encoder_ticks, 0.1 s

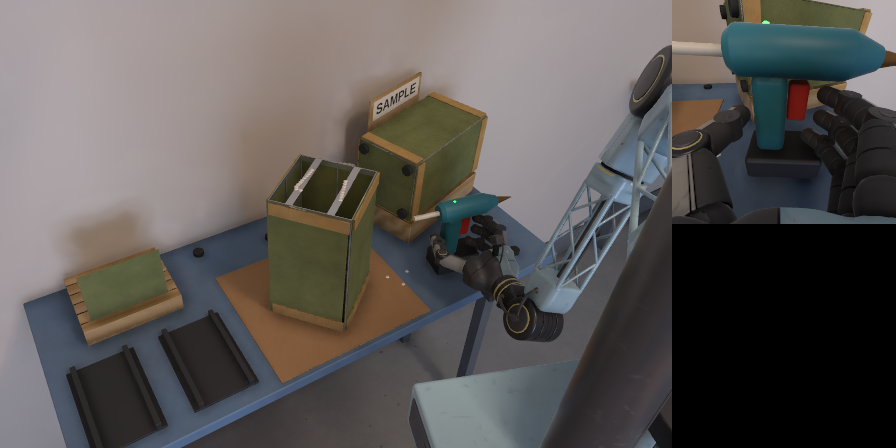R joints 33 74 15 128 145 94 -115, 688 -51 90, 98 17 -9, 17 -99 0, 78, tips 0 -54 176, 30 47 178, 0 47 178, -30 35 179. Torso joints 571. Base. Camera -243 426 986, 74 -16 -65, -19 -98 3
2427,2891,2223,3510,3693,3115,744,78,0,-54,176,30,47,178,0,47,178,-30,35,179,571,0,0,2048

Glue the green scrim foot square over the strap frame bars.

2432,2895,2214,3525,3682,3132,737,75,0,-51,176,30,46,178,0,47,178,-30,46,179,571,0,0,2048
